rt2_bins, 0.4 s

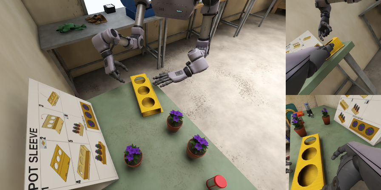R 585 -85 942, -32 57 -76, 95 21 -24, 47, tips 15 4 124, 24 88 125, 5 43 74, -11 40 66, -27 37 59. L 466 143 848, 22 -31 -92, -53 75 -38, 25, tips 56 -104 74, 31 -145 95, 5 -143 113, -20 -144 98, -44 -123 85. Base. Camera 1053 299 1445, -57 -33 -75, -45 89 -4

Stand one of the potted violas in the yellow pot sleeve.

0 120 111 142 106 80 138 130 128 128 128 128 128 128 128 128 128 128 128 128 128 128 128 136 161 164 113 139 148 174 128 128 128 128 128 128 128 122 122 128 128 127 128 128 128 128 128 128
